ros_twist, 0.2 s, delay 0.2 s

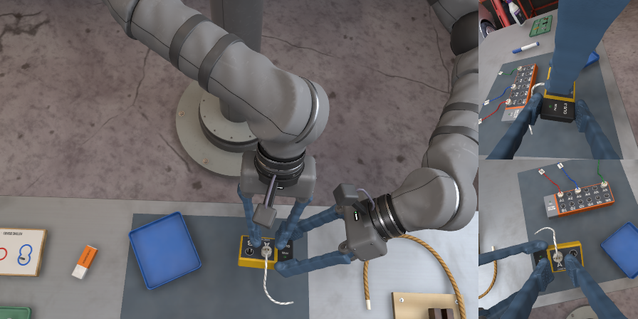R 674 185 162, 44 4 -90, 9 -100 0, 21. L 686 220 118, 34 -74 -58, -90 -8 -44, 48. Camera 810 166 843, -35 -7 -93, -19 98 0

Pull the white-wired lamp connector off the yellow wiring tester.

right_twist: {linear: {x: 0.014, y: 0.004, z: -0.036}, angular: {x: 0.00, y: 0.00, z: 0.00}}
right_gripper: {position: 0.021}
left_twist: {linear: {x: 0.000, y: 0.000, z: -0.002}, angular: {x: 0.02, y: -0.04, z: 0.00}}
left_gripper: {position: 0.039}
